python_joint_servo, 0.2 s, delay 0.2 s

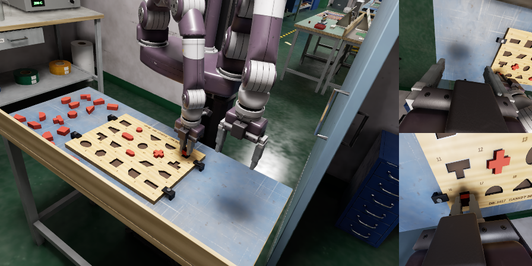R joints -60 48 33 79 8 24 53, 240 150 53, -9 -5 -99, 1 -100 5, 20. L joints 32 26 12 111 0 30 -32, 372 381 235, 1 0 -100, 0 -100 0, 94. Torso joints 795. Base. Camera 953 564 682, -74 -39 -55, -54 83 15
right.servo_j([-1.052, 0.846, 0.583, 1.386, 0.132, 0.416, 0.920])
right.gripper.move(0.020)
left.servo_j([0.552, 0.451, 0.215, 1.939, 0.004, 0.528, -0.555])
left.gripper.move(0.094)
torso.move(0.795)
base.move(0.000, 0.000, 0.000)

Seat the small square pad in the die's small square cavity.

right.servo_j([-1.057, 0.883, 0.589, 1.364, 0.140, 0.396, 0.918])
right.gripper.move(0.000)
